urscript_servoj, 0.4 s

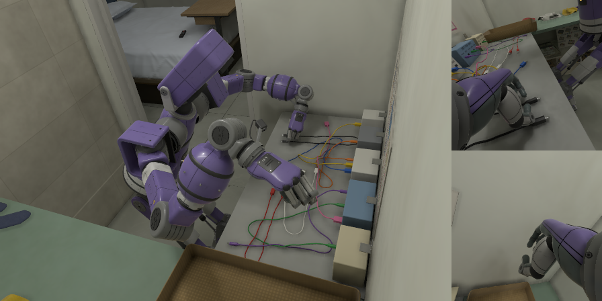R joints 114 51 -35 96 38 -97 45, 607 -368 447, 46 -6 -89, 78 -45 43, 10, tips 17 29 107, 18 65 108, 7 43 74, -10 41 66. L joints 47 72 -26 85 114 -90 -72, 358 379 18, -33 -6 -94, -20 98 0, 9, tips 17 -29 106, 18 -64 107, 6 -44 75, -10 -40 66. Torso joints 399. Base. Camera 724 -865 1015, -39 68 -62, 91 38 -15
servoj([1.9880, 0.8963, -0.6087, 1.6706, 0.6618, -1.6857, 0.7870]) # right
rq_move(228) # right
set_thumb([0.017, 0.029, 0.107]) # right
set_index([0.018, 0.065, 0.108]) # right
set_middle([0.007, 0.043, 0.074]) # right
set_ring([-0.010, 0.041, 0.066]) # right
servoj([0.8232, 1.2570, -0.4624, 1.4852, 1.9883, -1.5731, -1.2495]) # left
rq_move(230) # left
set_thumb([0.017, -0.029, 0.106]) # left
set_index([0.018, -0.064, 0.107]) # left
set_middle([0.006, -0.044, 0.075]) # left
set_ring([-0.010, -0.040, 0.066]) # left
set_torso([0.399])
set_base([0.000, 0.000, 0.0000])

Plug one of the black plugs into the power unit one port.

set_thumb([0.017, 0.028, 0.106]) # right
set_index([0.017, 0.065, 0.108]) # right
set_middle([0.007, 0.043, 0.075]) # right
set_ring([-0.010, 0.041, 0.065]) # right
servoj([0.7724, 1.2396, -0.4713, 1.4951, 1.9715, -1.5161, -1.2704]) # left
rq_move(229) # left
set_thumb([0.018, -0.029, 0.106]) # left
set_index([0.018, -0.065, 0.108]) # left
set_ring([-0.010, -0.040, 0.067]) # left
